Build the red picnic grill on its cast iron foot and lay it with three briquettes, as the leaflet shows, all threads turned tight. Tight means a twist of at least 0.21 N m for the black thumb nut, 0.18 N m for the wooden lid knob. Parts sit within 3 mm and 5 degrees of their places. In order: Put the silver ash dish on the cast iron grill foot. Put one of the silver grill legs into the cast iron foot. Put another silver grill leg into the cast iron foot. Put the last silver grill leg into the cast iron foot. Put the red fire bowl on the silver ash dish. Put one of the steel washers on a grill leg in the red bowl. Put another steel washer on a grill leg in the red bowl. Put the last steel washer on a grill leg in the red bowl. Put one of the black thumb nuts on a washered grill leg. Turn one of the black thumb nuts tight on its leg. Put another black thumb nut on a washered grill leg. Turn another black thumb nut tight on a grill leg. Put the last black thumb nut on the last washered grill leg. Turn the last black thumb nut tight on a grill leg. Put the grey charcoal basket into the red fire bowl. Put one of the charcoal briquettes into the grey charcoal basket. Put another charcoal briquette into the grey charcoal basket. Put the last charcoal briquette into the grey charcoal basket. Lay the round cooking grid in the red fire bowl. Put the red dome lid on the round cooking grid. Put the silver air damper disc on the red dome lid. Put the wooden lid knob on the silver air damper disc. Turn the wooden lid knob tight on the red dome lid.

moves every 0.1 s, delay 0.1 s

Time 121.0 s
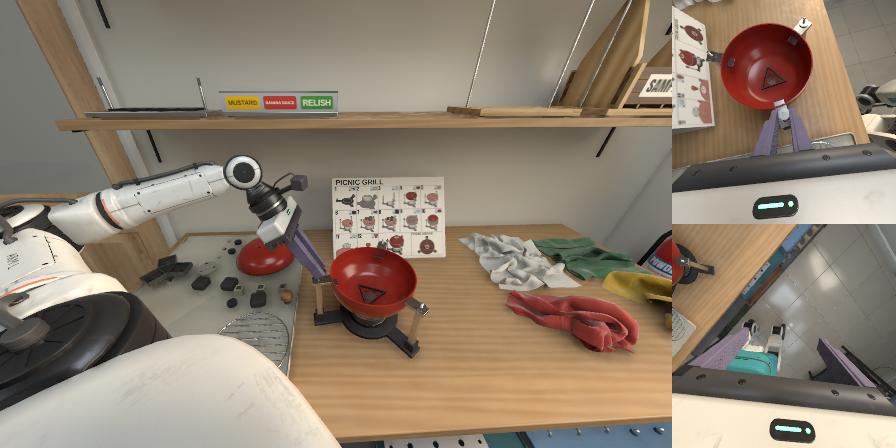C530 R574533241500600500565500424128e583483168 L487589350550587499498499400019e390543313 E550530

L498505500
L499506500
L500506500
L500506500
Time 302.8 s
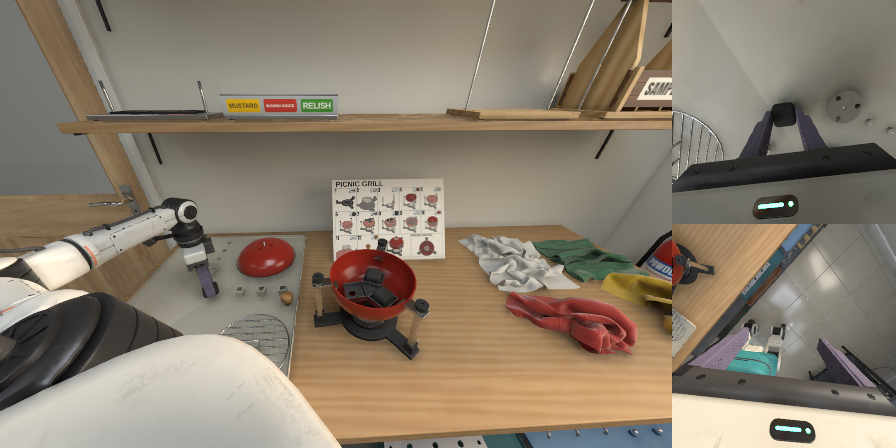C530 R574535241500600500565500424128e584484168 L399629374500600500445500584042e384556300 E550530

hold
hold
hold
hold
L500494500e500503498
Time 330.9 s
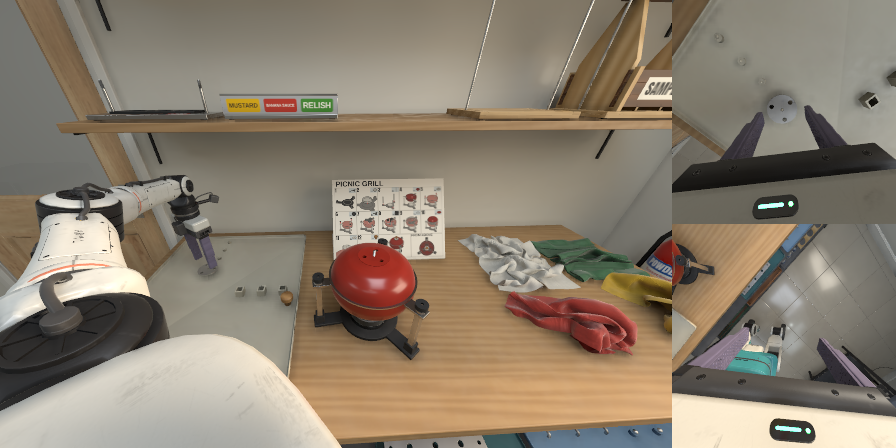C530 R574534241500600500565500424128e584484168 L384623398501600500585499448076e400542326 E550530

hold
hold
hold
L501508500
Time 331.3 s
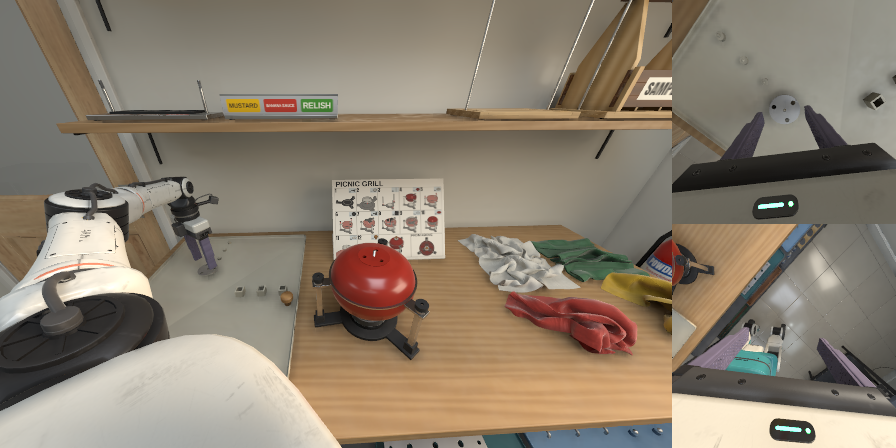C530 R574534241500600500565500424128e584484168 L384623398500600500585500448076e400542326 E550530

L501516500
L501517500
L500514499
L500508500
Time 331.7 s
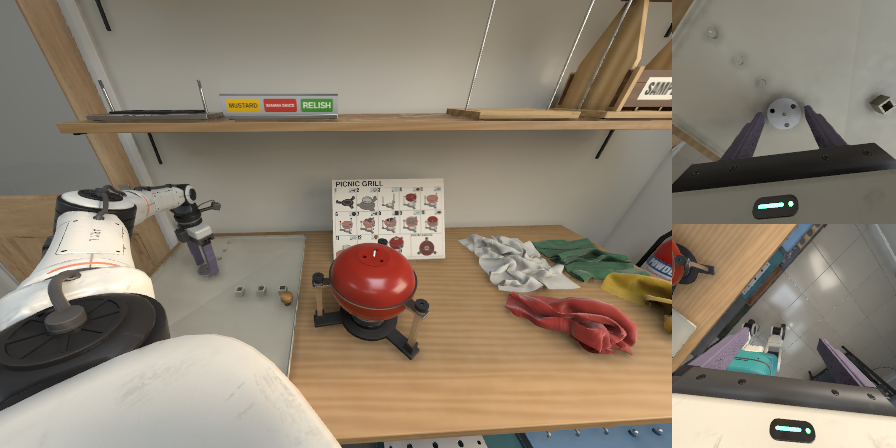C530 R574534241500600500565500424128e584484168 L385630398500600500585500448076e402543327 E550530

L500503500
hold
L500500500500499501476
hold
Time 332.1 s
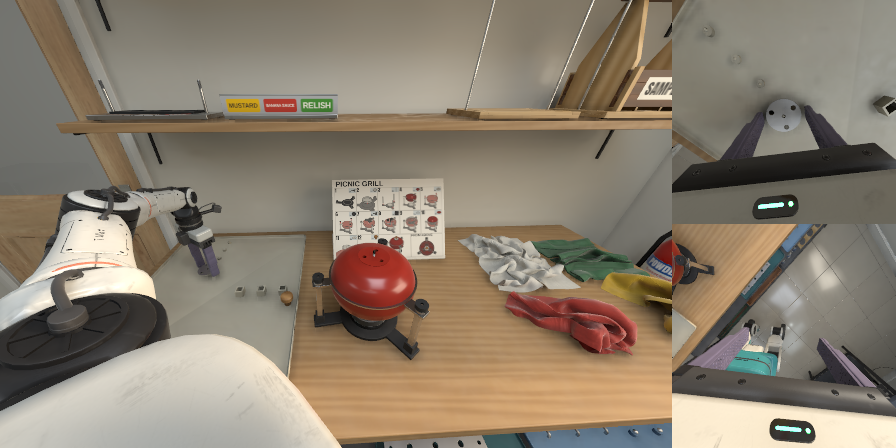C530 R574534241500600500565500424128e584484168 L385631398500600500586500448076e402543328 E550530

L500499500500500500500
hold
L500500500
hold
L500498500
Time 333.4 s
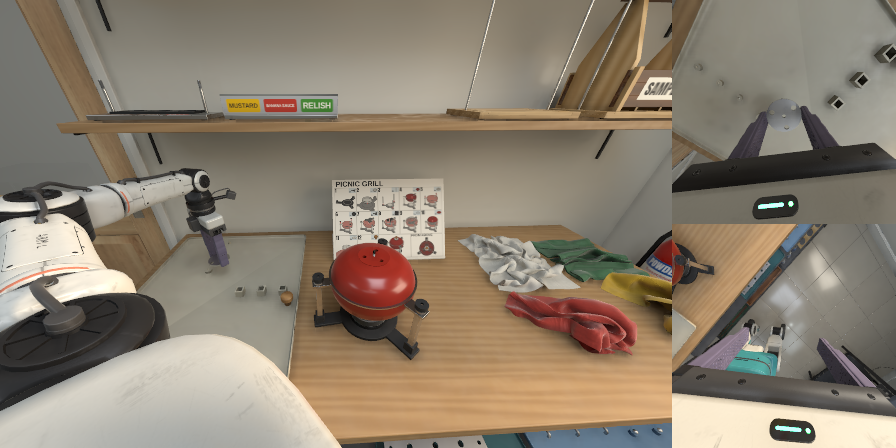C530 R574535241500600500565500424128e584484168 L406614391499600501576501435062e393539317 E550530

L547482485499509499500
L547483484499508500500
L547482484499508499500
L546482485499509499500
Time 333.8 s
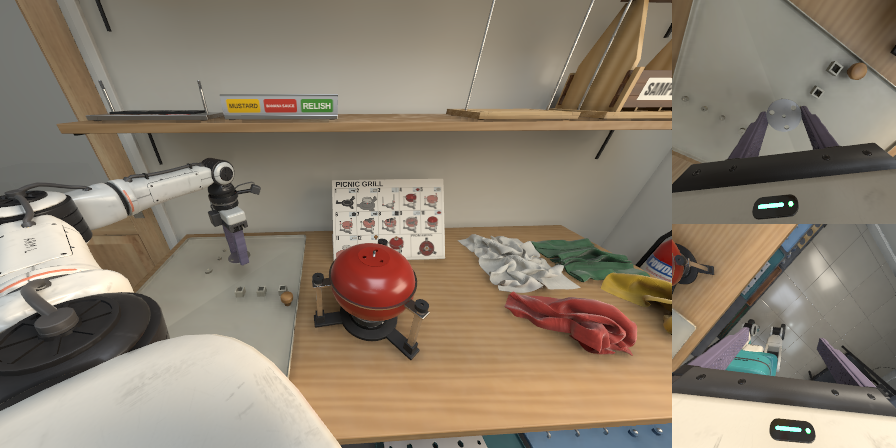C530 R574535241500600500565500424128e584484168 L427606385499600501567501426062e393539317 E550530

L546482485500509499500
L547482485500509500500
L547482485499509500500
L546482485499509499500
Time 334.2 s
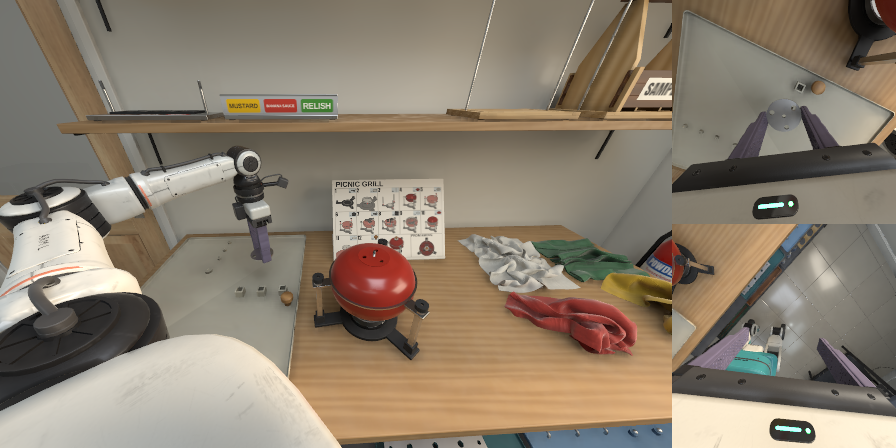C530 R574535241500600500565500424128e584484168 L448597378499600501556501417062e397539323 E550530

L545481485499509499500
L546481485499508500500
L546482485500508500500
L546482485500509500500
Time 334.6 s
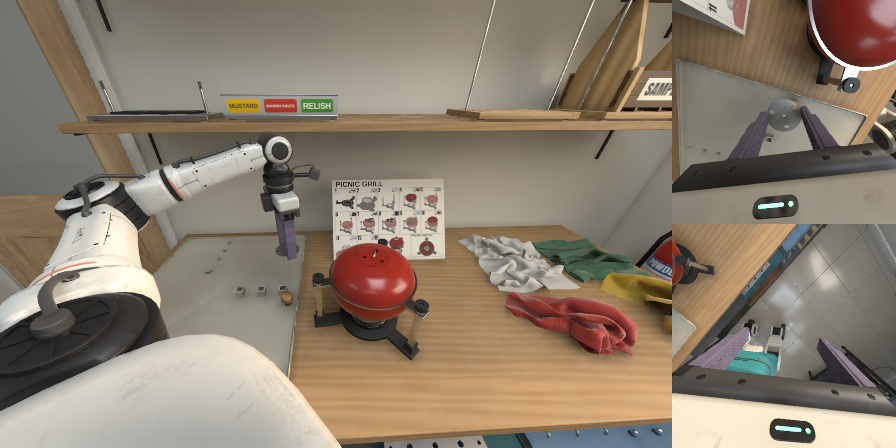C530 R574535241500600500565500424128e584484168 L468589372500600500545501410062e407540332 E550530

L546482485500509499500
L546482485500509499500
Re500500501 L546482485500509500500e537495518
L546482485499508500500e541492517
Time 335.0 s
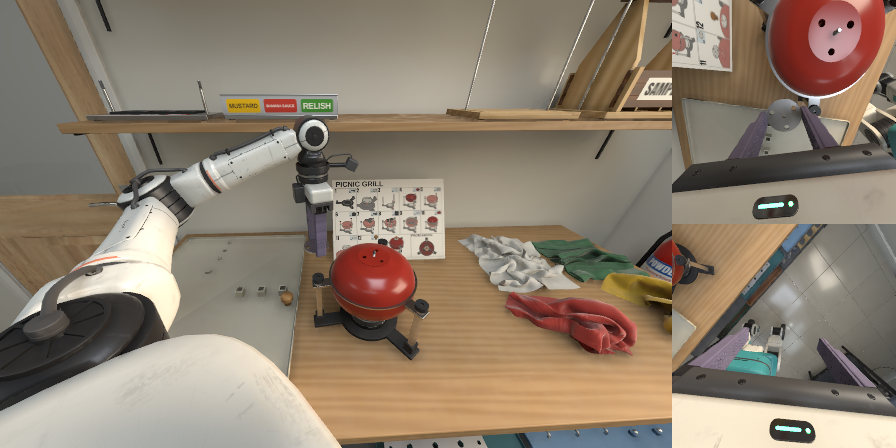C530 R574535241500600500565500424128e584484168 L492580364500600501530501405062e423540341 E550530

L546481485499508500500e541492514
L545483485500509499500e539485510
L544487486500509499500e535480506
L540492487500508499500e534482504
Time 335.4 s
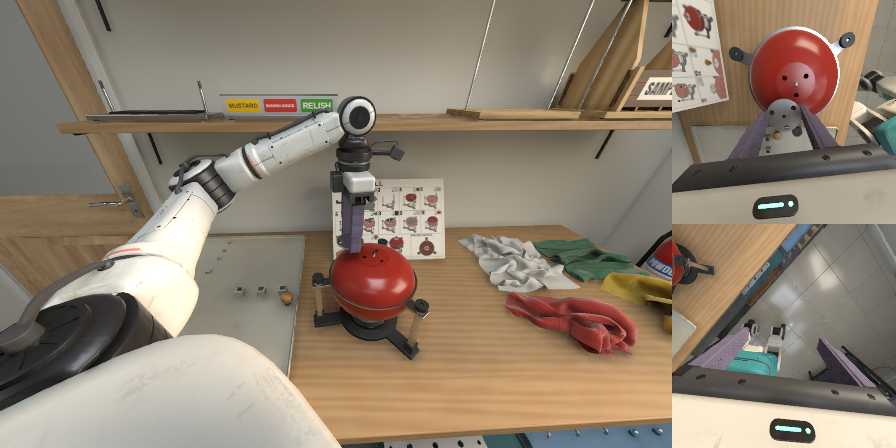C530 R574535241500600500565500424128e584484168 L509573359500600500519500402062e441533346 E550530

L530501491500506500500e521487501
L518509495500504500500
L507507498500502499500
L502503499
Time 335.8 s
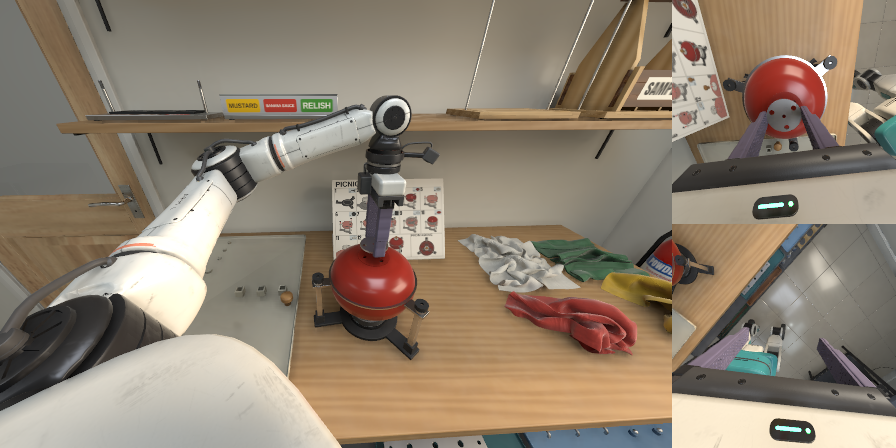C530 R574535241500600500565500424128e584484168 L519575356500600500512500401062e448530347 E550530

hold
hold
hold
L499502500
L499504499
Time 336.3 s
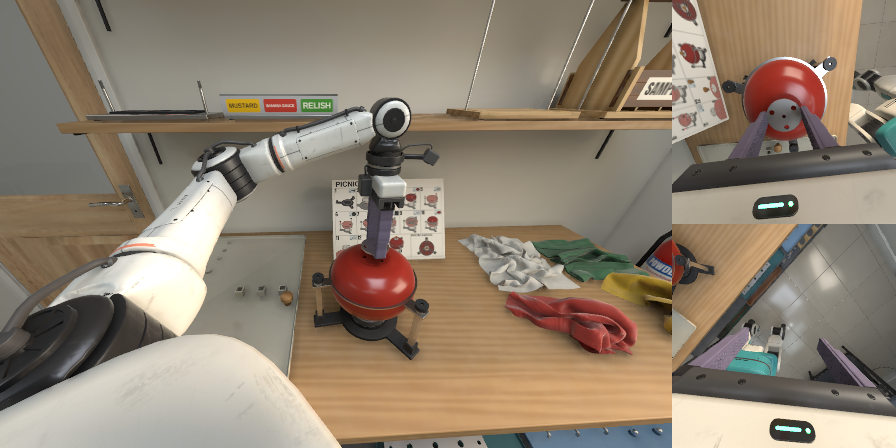C530 R574535241500600500565500424128e584484168 L518575356500600500512500401062e447530347 E550530

L499505499
L500505500
L500506500
L500506500
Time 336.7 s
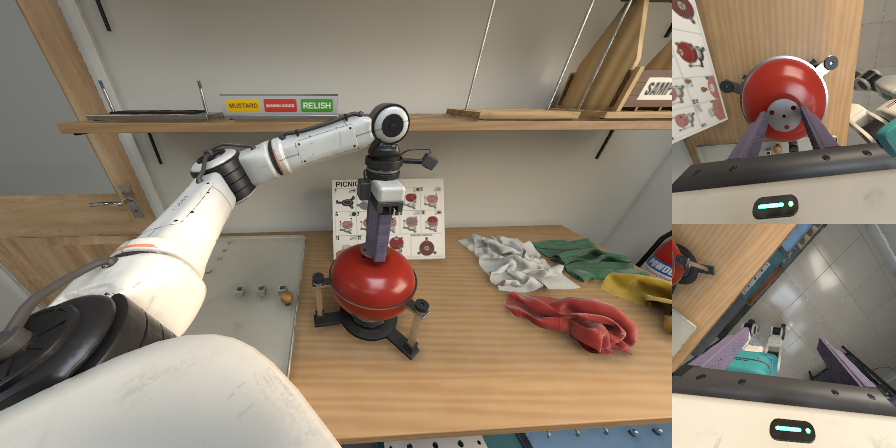C530 R574535241500600500565500424128e584484168 L518578356500600500512500401062e447531347 E550530

L500505500
L500505500
L500506500
L500505500
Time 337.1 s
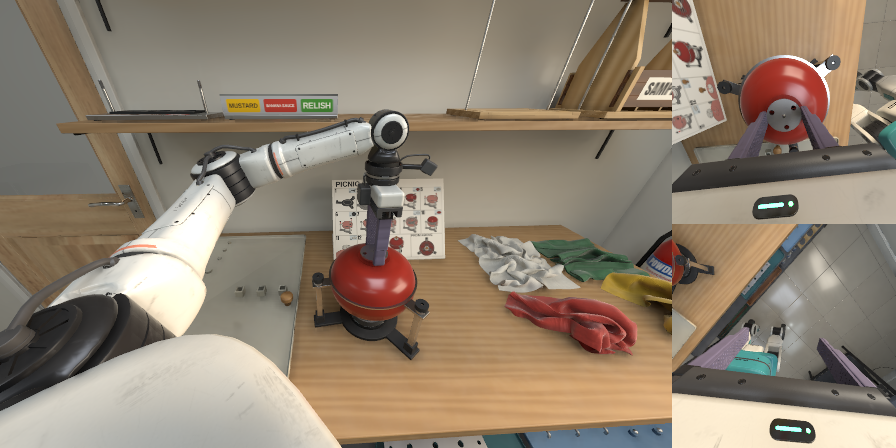C530 R574535241500600500565500424128e584484168 L518580356500600500512500401062e446532347 E550530

hold
hold
L500500500
L500501500500500501510
hold
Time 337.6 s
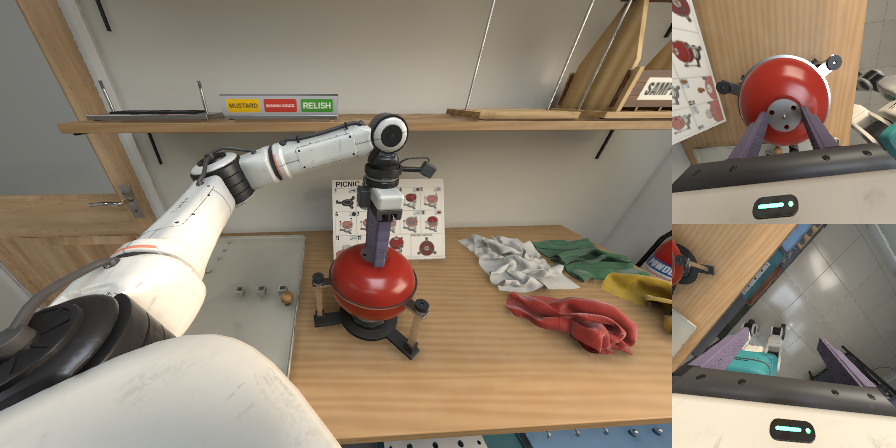C530 R574535241500600500565500424128e584484168 L518581356500600500512500401062e446533347 E550530

L500500500500500500500
hold
L500498500
L499489500500498500500
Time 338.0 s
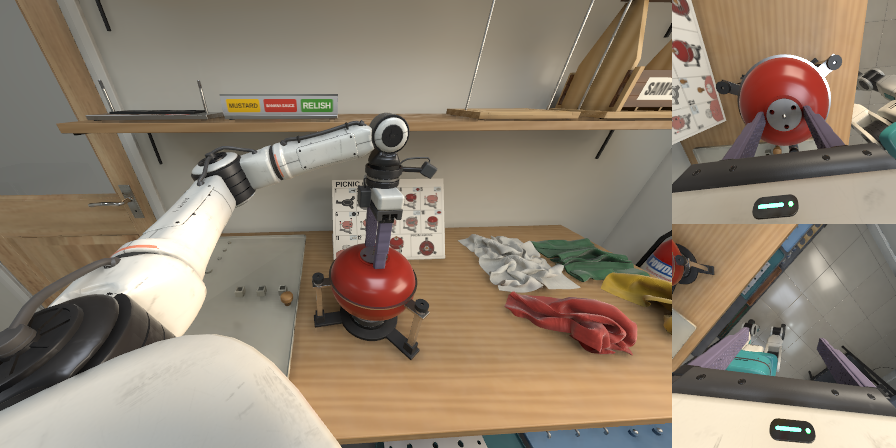C530 R574535241500600500565500424128e584484168 L518581356500600500512500401072e446533347 E550530

L495482501500494500477
L479488503500485500500
L463498506500478500500
L453506508500475500500
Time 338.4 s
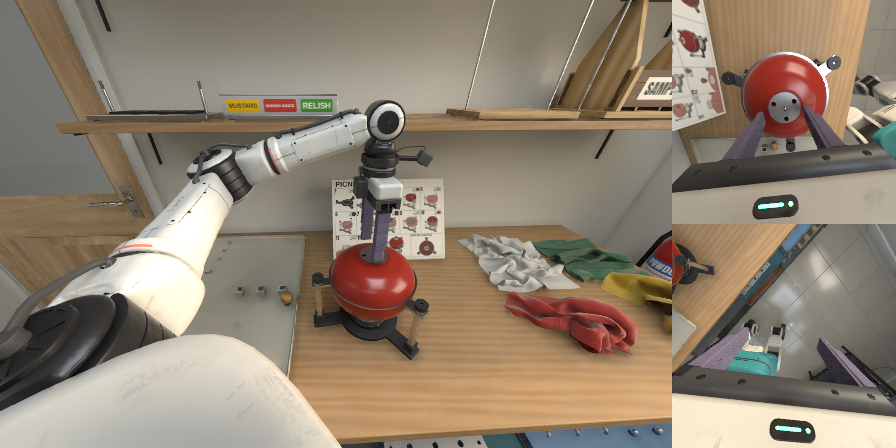C530 R574535241500600500565500424128e584484168 L512576357500600500528500404056e439532346 E550530

L451510508500475500500
L451512508500475500500
L452513508500475501500
L453517507500474501500
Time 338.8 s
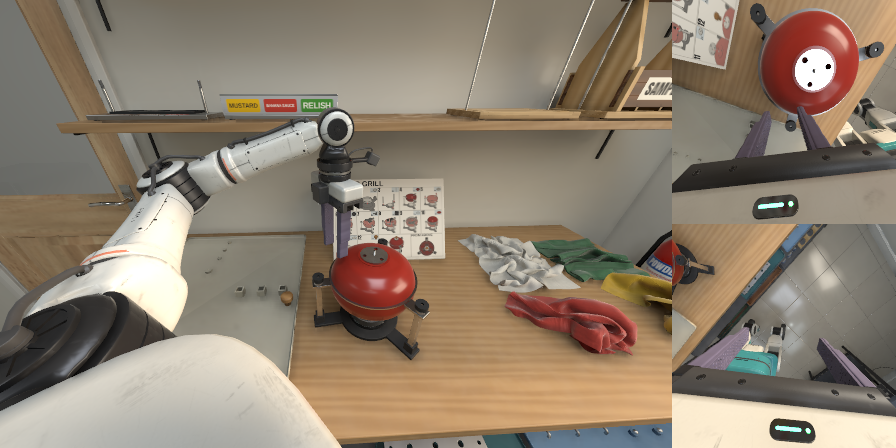C530 R574535241500600500565500424128e584484168 L490580360500600500563500422049e419537339 E550530

L455522507500472500500
L458528507500471500500
L464534506499471500500
L471539505499470501500
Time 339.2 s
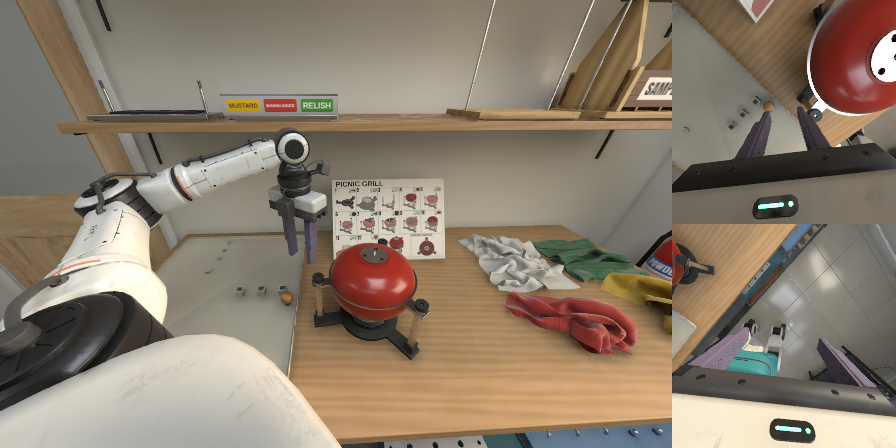C530 R574535241500600500565500424128e584484168 L471592363500600500590500456049e403541329 E550530

L477543503500471501500
Re500500499 L484544502501474500500e488505488
L489541502501478500500
L495532502500484500500
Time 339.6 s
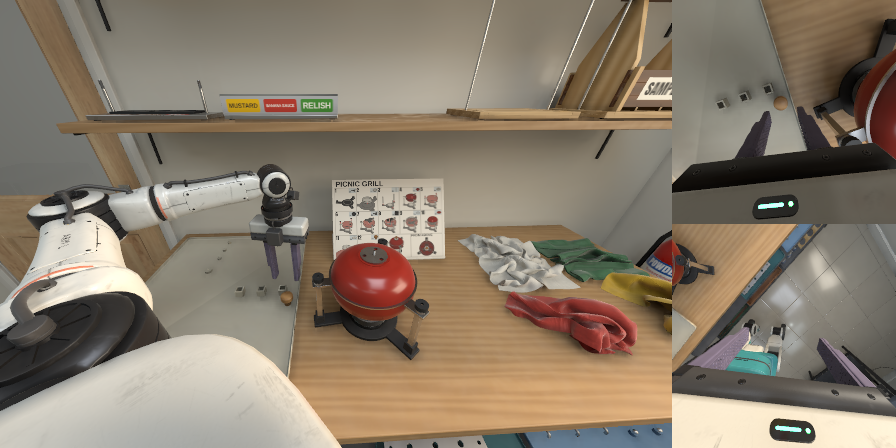C530 R574535241500600500565500424128e584484168 L461611364500600500600500498049e398543324 E550530

L497522500500489500500
L499510500
hold
L500499500500500500500
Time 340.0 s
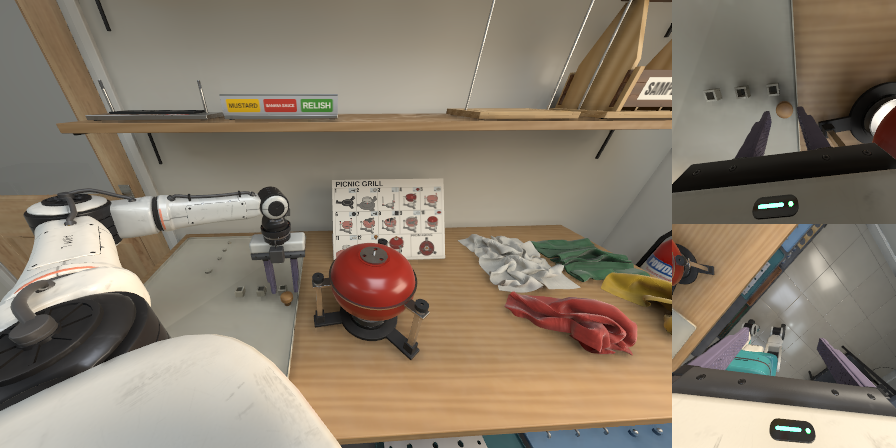C530 R574535241500600500565500424128e584484168 L460619364500600500599500511049e398543323 E550530

hold
L500502500
L500511500
L500520500
L501522500
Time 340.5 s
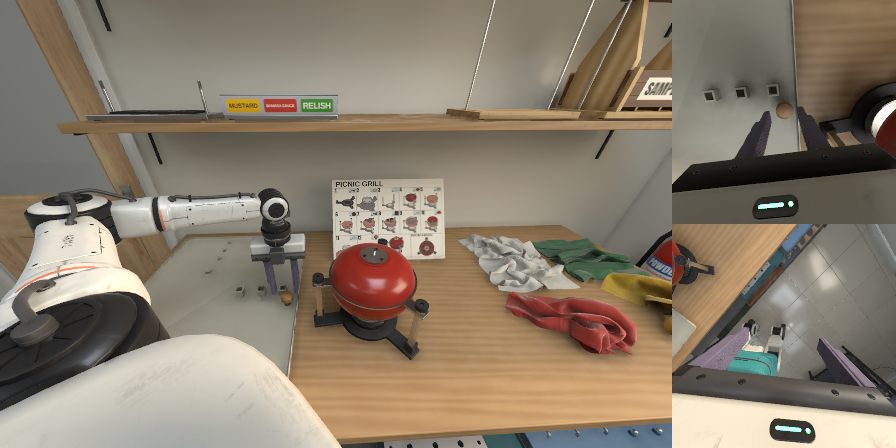C530 R574535241500600500565500424128e584484168 L460622364499600500599500511049e398543324 E550530

L501519500
L500511499
hold
hold
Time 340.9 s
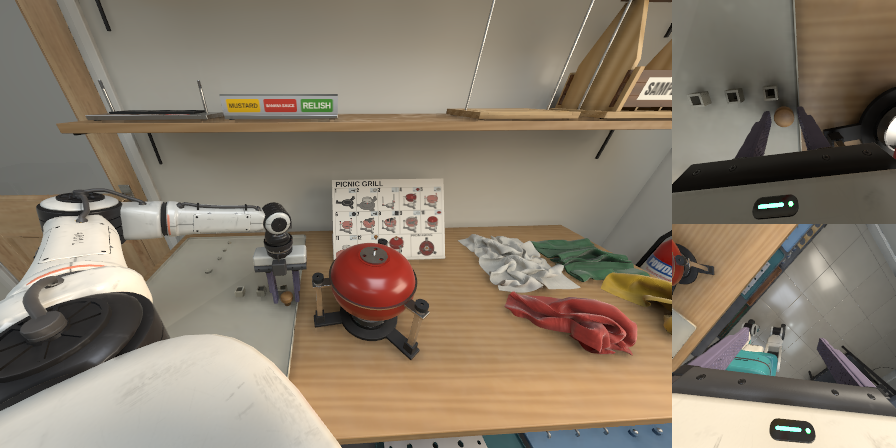C530 R574535241500600500565500424128e584484168 L460629364499600500599501511049e399542325 E550530

L500500500500500500474
hold
hold
hold
hold
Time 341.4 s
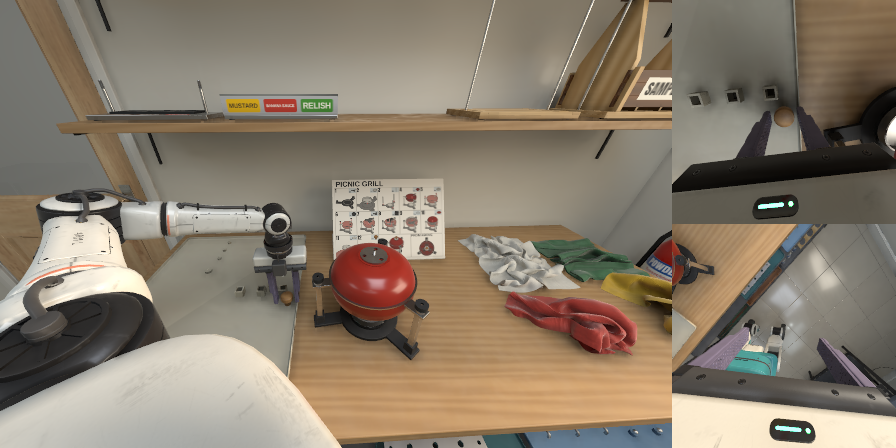C530 R574535241500600500565500424128e584484168 L460629364499600500599501511035e399542325 E550530

hold
L500497500
L500487500500499500500
L501475500
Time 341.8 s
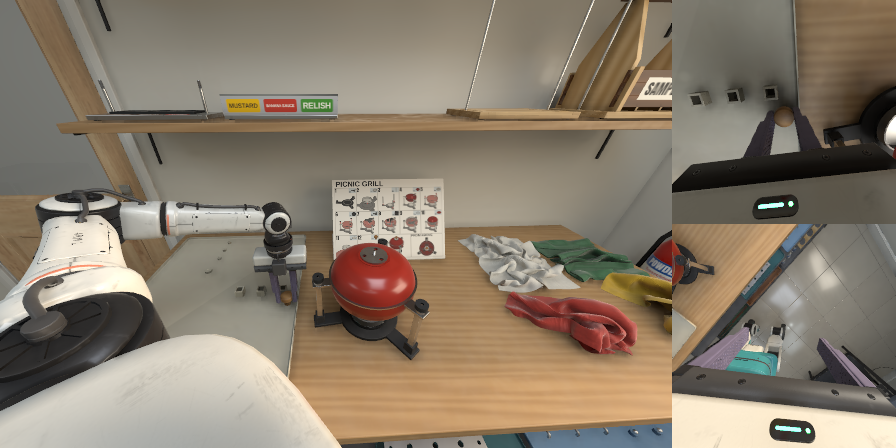C530 R574535241500600500565500424128e584484168 L460626364499600500599501512034e399542324 E550530

L502462500500497500500
L503452500500496500500
L509449499500495500500
L516450498499495500500
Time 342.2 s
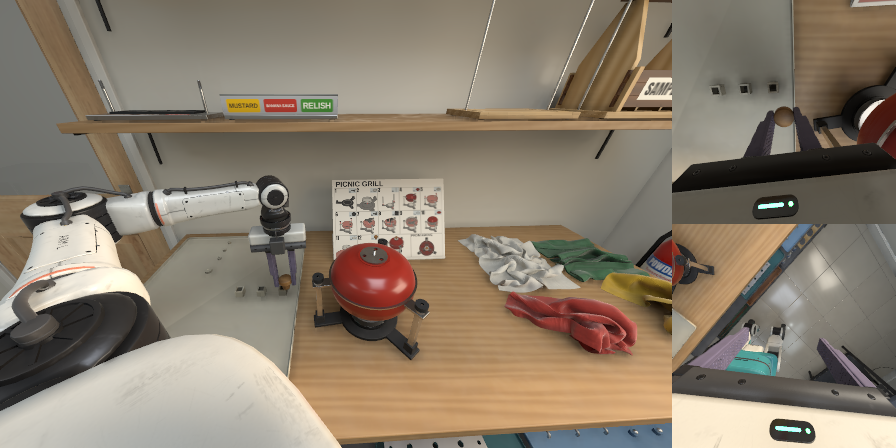C530 R574535241500600500565500424128e584484168 L462606364500600501598500518034e398542324 E550530

L525453498499495500500
L533458497500495500500
L539464496500495501500
L544469496500495500500
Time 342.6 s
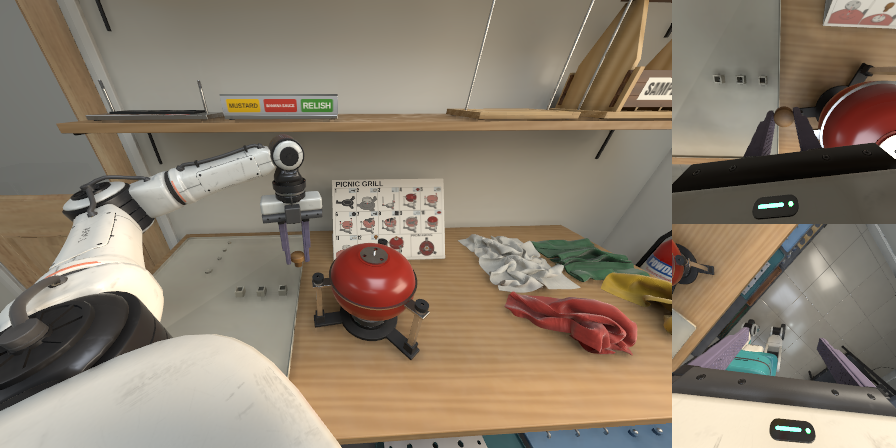C530 R574535241500600500565500424128e584484168 L476587363500600500597500525034e410540334 E550530

L547472496500495500500e540487522
L547474495500495500500e541483519
L547474496500495500500
L547475496500496499500
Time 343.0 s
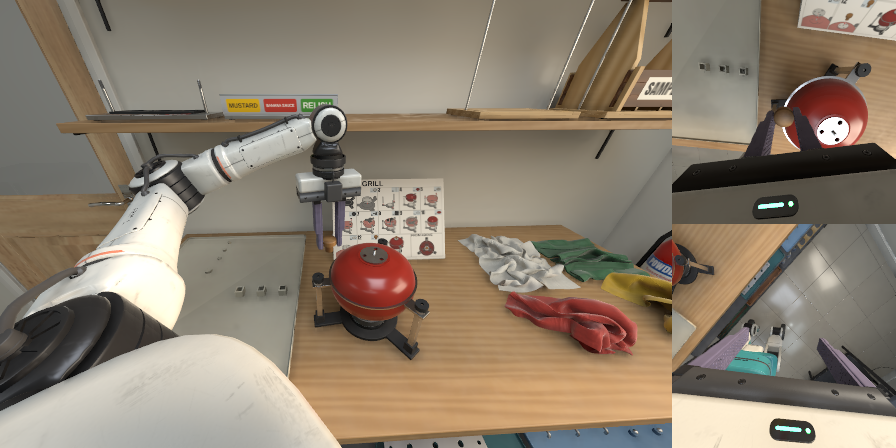C530 R574534241500600500565500424128e584484168 L497575361499600500594501533034e429533343 E550530

L547479496500496499500
L542486495500496500500e539484505
L531498496500496500500e524487501
L519508499501497499500
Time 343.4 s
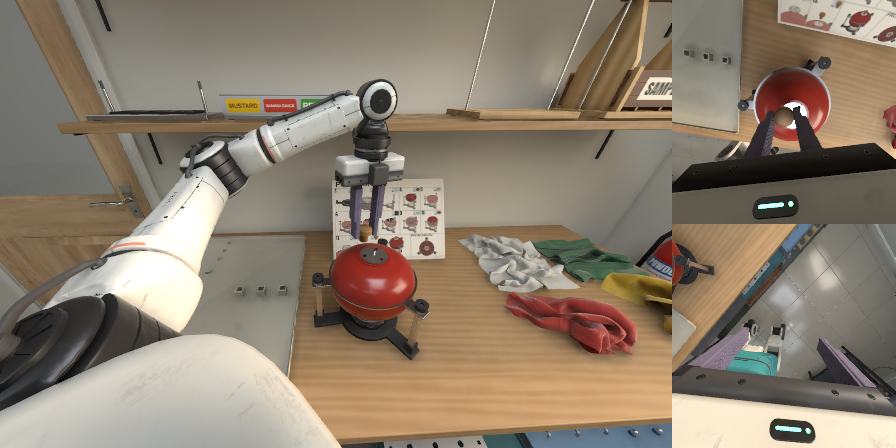C530 R574535241500600500565500424128e584484168 L515569359499600500592501539034e446527346 E550530

L508508500
hold
L500500500
hold
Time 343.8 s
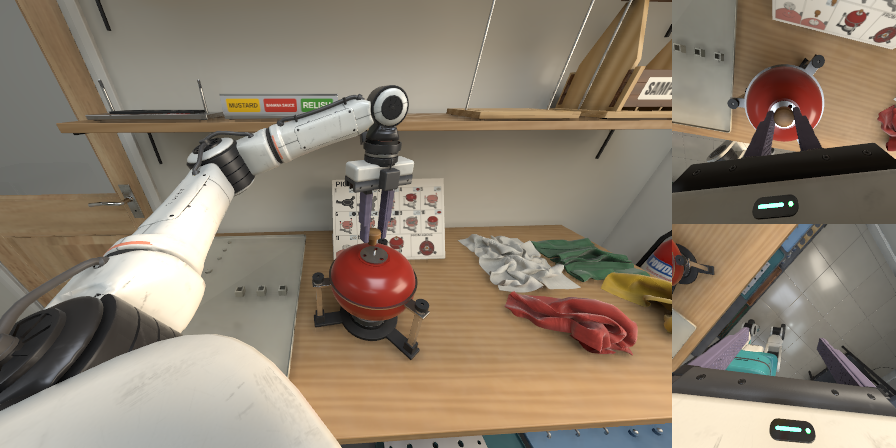C530 R574534241500600500565500424128e584484168 L517571359500600500592500540034e447527346 E550530

hold
L500501498
L501501495
L501501495
L501502495
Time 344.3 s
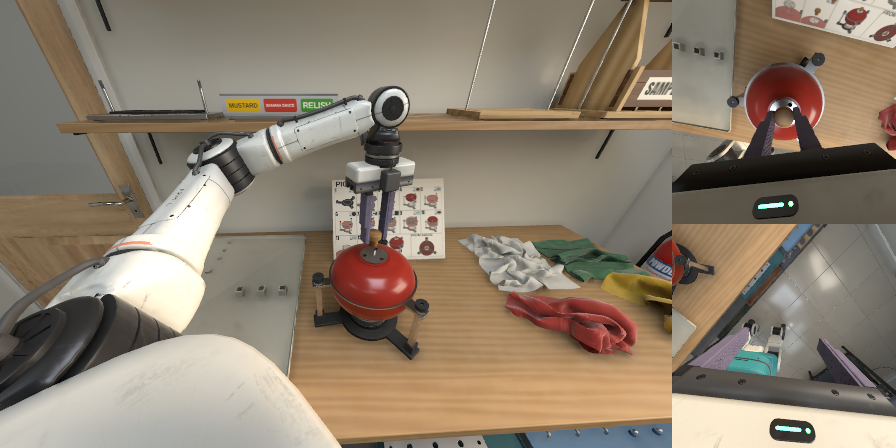C530 R574534241500600500565500424128e584484168 L518571358500600500592500540034e447527346 E550530

L501502495
L501501495
L501502496
L501504498
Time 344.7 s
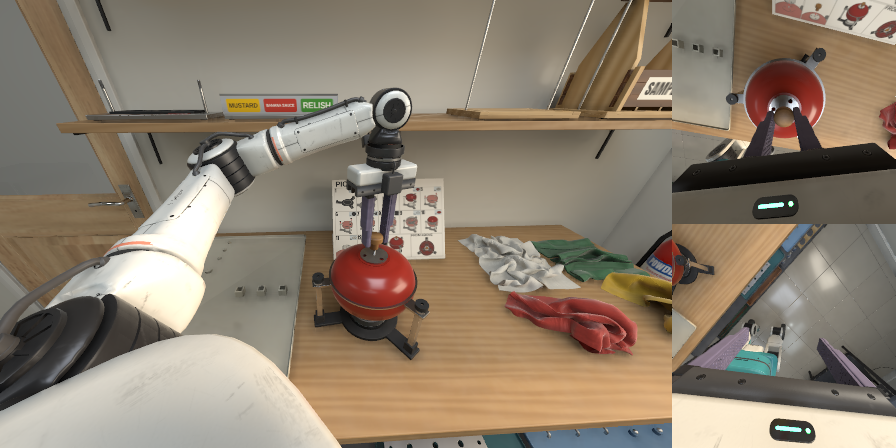C530 R574534241500600500565500424128e584484168 L518572356500600500592500540034e447527346 E550530

L500506499
L500506500
L500505500
L500505500
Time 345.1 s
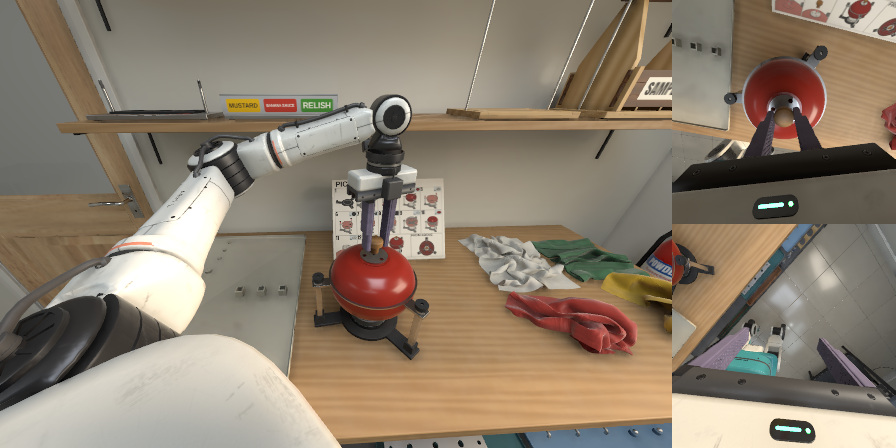C530 R574534241500600500565500424128e584484168 L518575355500600500592500540034e447528346 E550530

hold
hold
L500501500500502500500
L500501500500509500500
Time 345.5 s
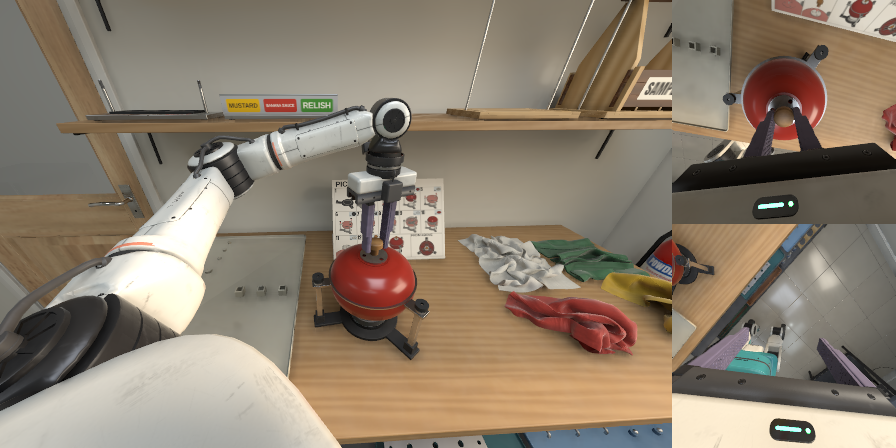C530 R574534241500600500565500424128e584484168 L518575355500600500592500539034e447528346 E550530

L500502500500520500500
L500502500500535500500
L500502500500546500500e499500500
L500502500500551500500
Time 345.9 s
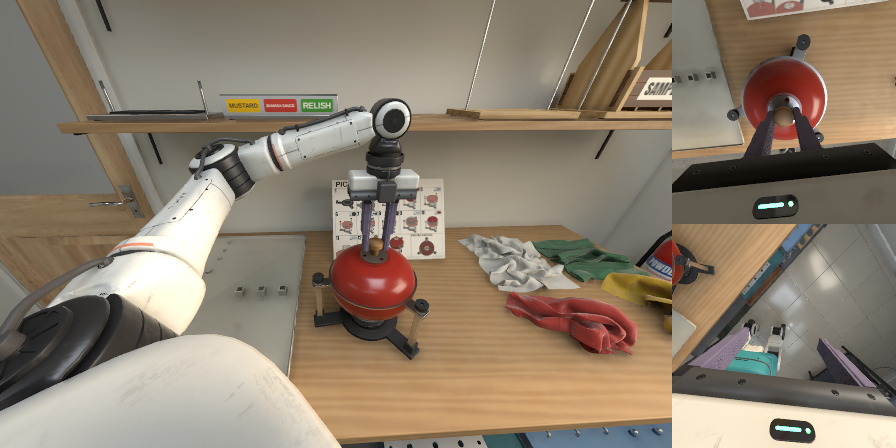C530 R574535241500600500565500424128e584484168 L518575356500600500600500490034e447529347 E550530

L500502500500553500500
L500502500500553500500
L500502500500553500500e499501500
L500502500500553500500
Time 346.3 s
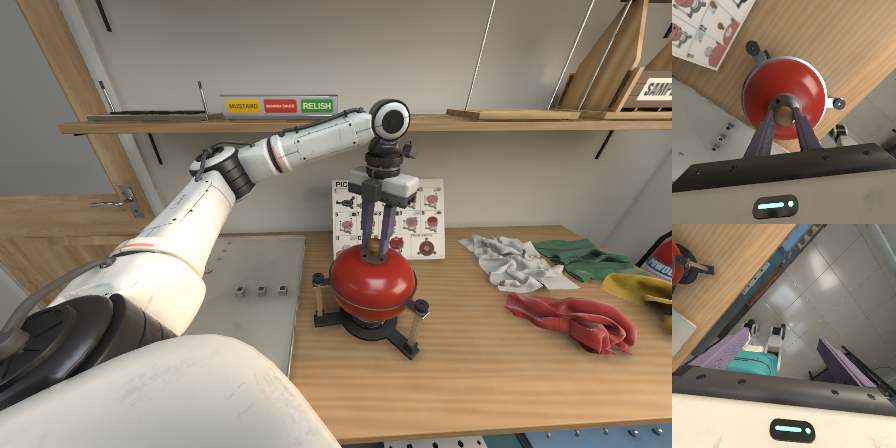C530 R574535241500600500565500424128e584484168 L518576356500600500562500421034e447530347 E550530

L500502500500553500500
L500502500500553500500
L500502500500553500500e500501500
L500502500500553500500
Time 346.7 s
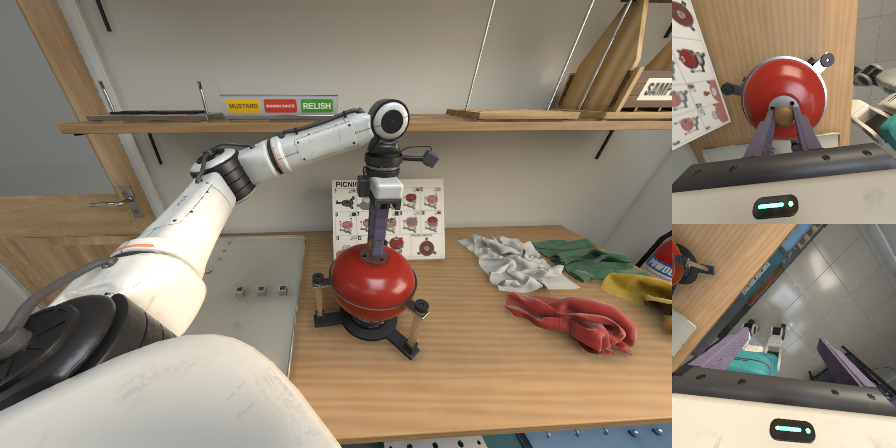C530 R574535241500600500565500424128e584484168 L518575356501600500476500403034e447531347 E550530

L500502500500553500500
L500502500500553500500
L500502500500553500500e500500500
L500502500500553500500
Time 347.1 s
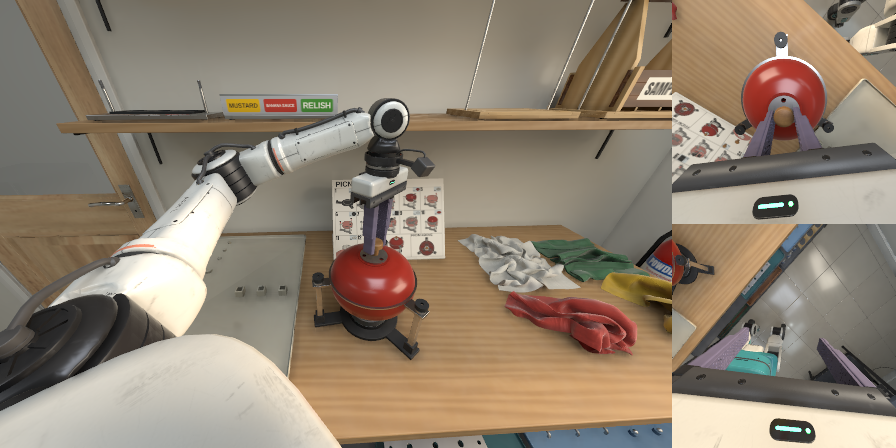C530 R574534241500600500565500424128e584484168 L518575356500600500413500450034e447531347 E550530

L500502500500553500500
L500502500500553500500
L500502500500553500500e499500500
L500502500500553500500
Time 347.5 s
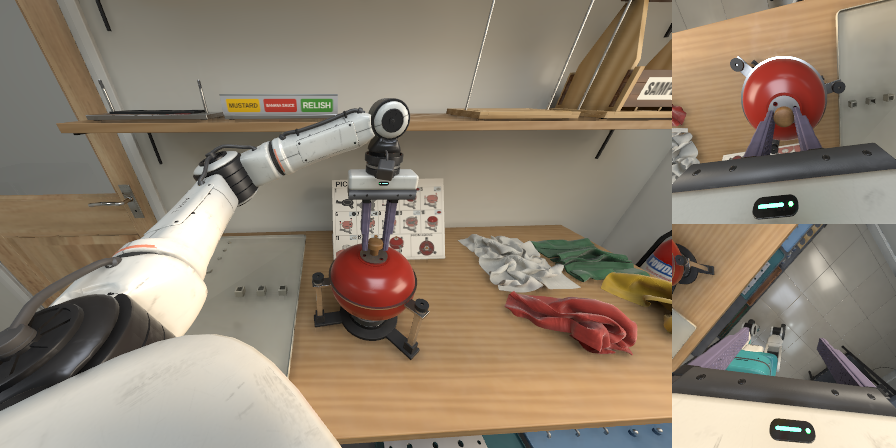C530 R574534241500600500565500424128e584484168 L518576356500600500402500519034e447532347 E550530

L500502500500553500500
L500502500500553500500
L500502500500550500510
L499502500500540500500e499500500
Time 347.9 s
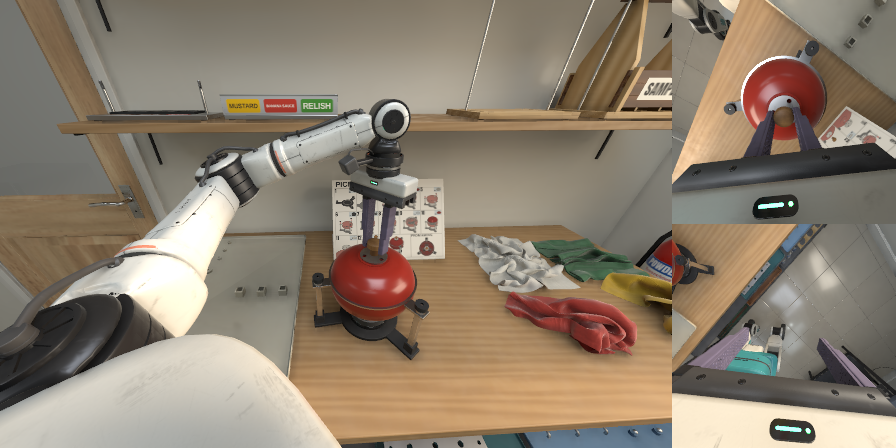C530 R574535241500600500565500424128e584484168 L518576356500600500445500583034e448533347 E550530

L499502500500525500500
L499501500500504500500
L500500500500484500500
L501498500500465500500
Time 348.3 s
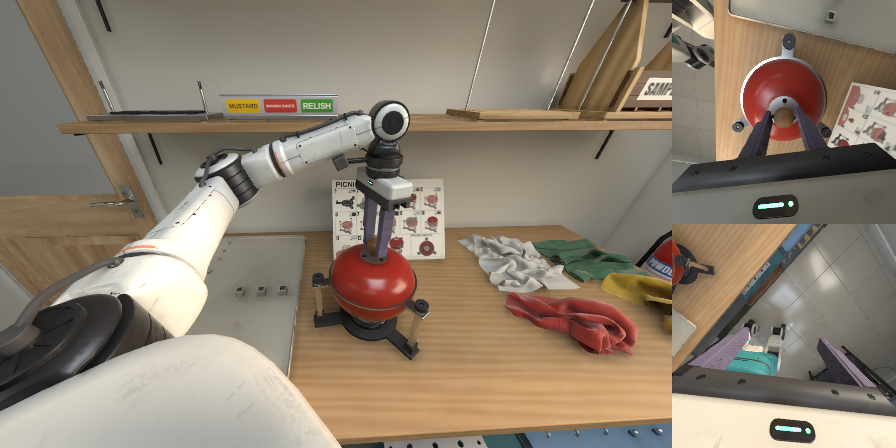C530 R574535241500600500565500424128e584484168 L518576356500600500453500588044e448533347 E550530

L500499500500452500500
L500500500500447500500e497495499
L500500500500447500500
L500499500500447500500
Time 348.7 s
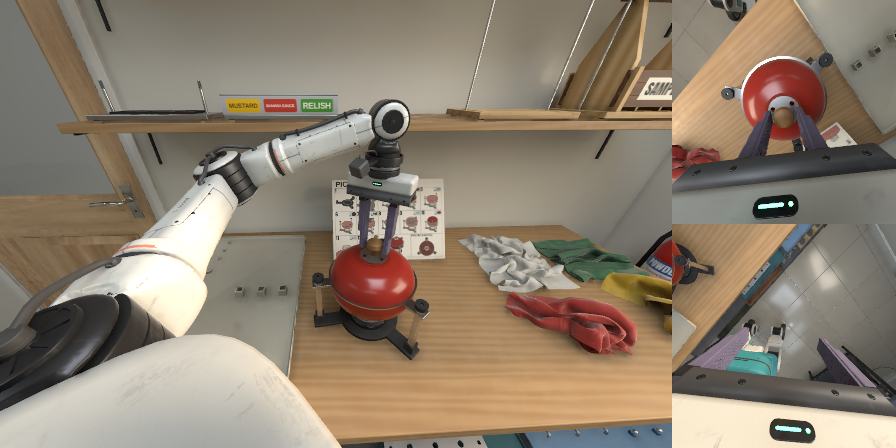C530 R574535241500600500565500424128e584484168 L518575356500600500405500530044e447532347 E550530

L500500500500446500500
L500500500500446500500
L500500500500446500500
L500500500500446500500e498495499
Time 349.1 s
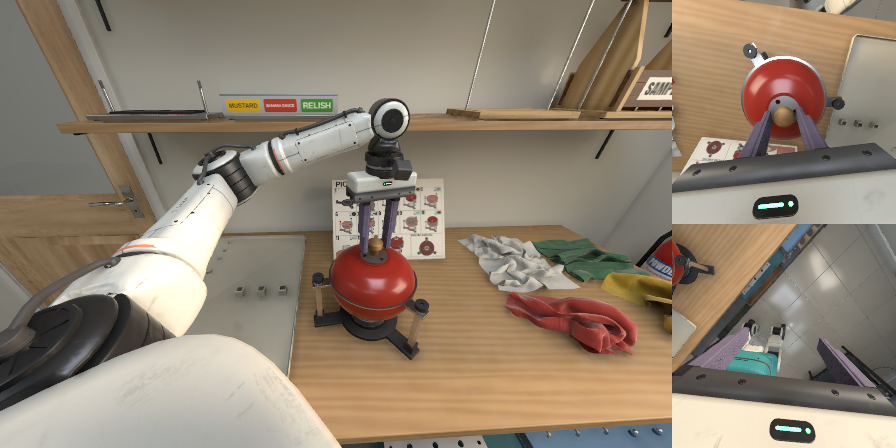C530 R574534241500600500565500424128e584484168 L518575356500600500414500450044e447532347 E550530

L500500500500447500500
L500500500500447500500
L500500500500446500500
L500500500500446500500
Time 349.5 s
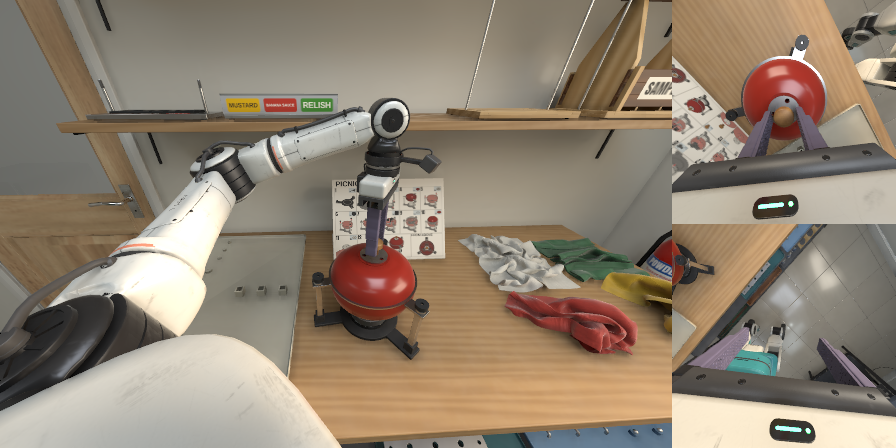C530 R574534241500600500565500424128e584484168 L518575356500600500489500401044e447531347 E550530

L500500500500447500500e501497500
L500500500500447500500
L500500500500446500500
L500501500499446500500e499496499
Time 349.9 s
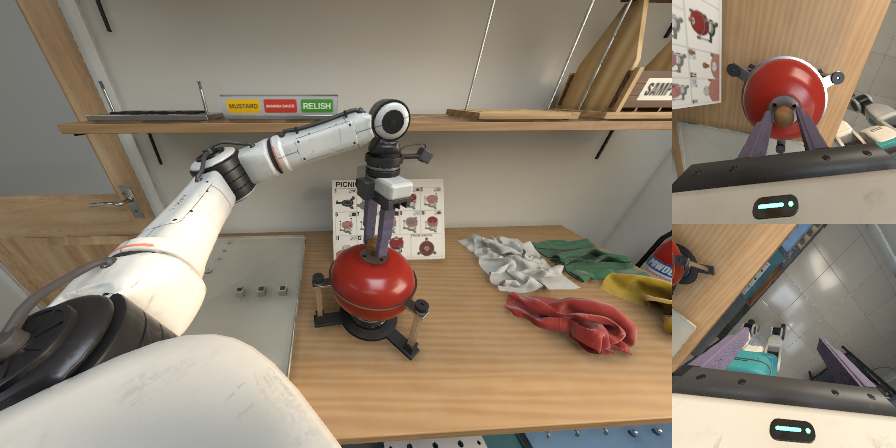C530 R574535241500600500565500424128e584484168 L518576356500600501557501418044e447531347 E550530

L500500500499446500500
L500499500500446500500
L500500500500447500500
L500500499500447500500
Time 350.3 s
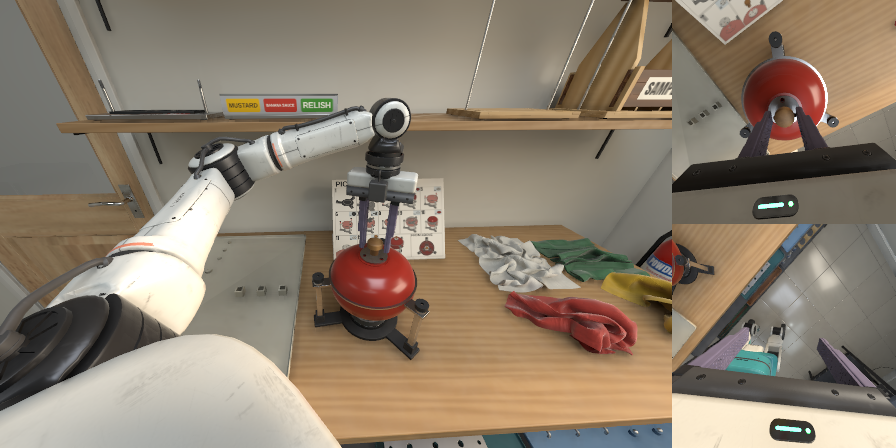C530 R574534241500600500565500424128e584484168 L518575356500600500599500487044e447529347 E550530

L500500500500446500500e498495499
L500500500500446500500
L500500500500446500500
L500500500500447500500
